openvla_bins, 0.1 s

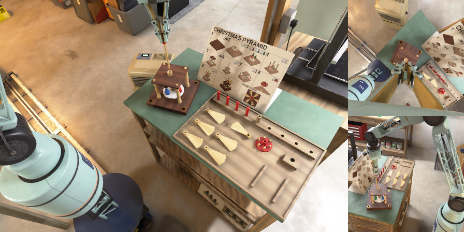R -46 -342 911, 13 57 81, 99 -2 -15, 6. Base. Camera 903, -13 -57 -81

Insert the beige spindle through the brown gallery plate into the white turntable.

128 130 127 128 128 128 0 128 128 128
